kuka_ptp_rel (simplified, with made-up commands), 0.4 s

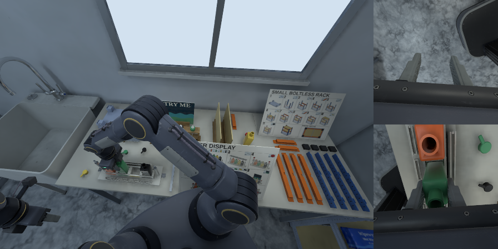R joints -43 70 -3 74 -16 51 -6, 440 159 105, 0 0 -100, 86 -51 0, 36. L joints 29 9 -7 122 -24 39 -48, 298 402 183, 0 0 -100, -50 -86 0, 50. Torso joints 592. Base. Head -25 52. Camera 41 -29 799, 56 -26 -79, -42 -91 0

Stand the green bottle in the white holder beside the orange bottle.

R: PTP_REL {A1 0.15, A2 1.06, A3 -0.12, A4 -0.05, A5 -0.12, A6 -1.03, A7 0.12}
R: GRIP(26.1)
